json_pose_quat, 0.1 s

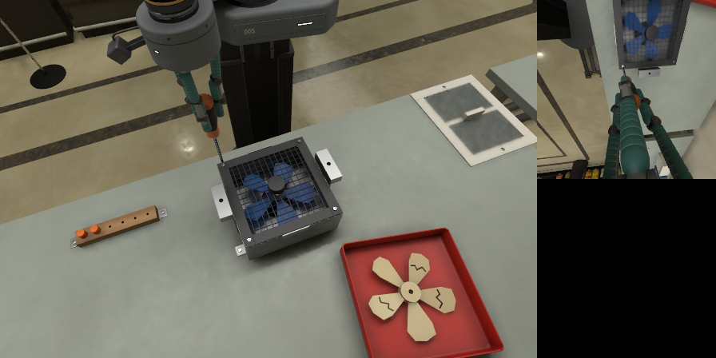R 410 -132 268, 0 0 -100, 63 77 0, 31. Base. Camera 807 -63 687, -50 4 -86, 15 99 -4
{"arm": {"position": [0.410, -0.132, 0.268], "rotation": [0.001, 0.337, 0.942, 0.001], "gripper": 0.031}, "base": [0.000, 0.000, 0.000]}

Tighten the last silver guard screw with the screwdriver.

{"arm": {"position": [0.409, -0.133, 0.258], "rotation": [0.002, 0.337, 0.942, 0.001], "gripper": 0.021}}
